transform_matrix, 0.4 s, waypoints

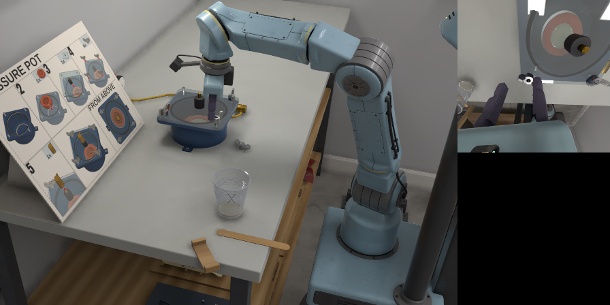R 476 92 124, 5 0 -100, 27 -96 1, 45. Camera 132 1173 732, 22 -81 -55, -96 -29 3
matrix: 0.961 0.270 0.052 0.476 0.270 -0.963 0.002 0.092 0.050 0.012 -0.999 0.124; gripper: 0.045

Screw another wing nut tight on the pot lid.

matrix: 0.938 0.347 0.006 0.478 0.347 -0.938 -0.005 0.092 0.004 0.007 -1.000 0.124
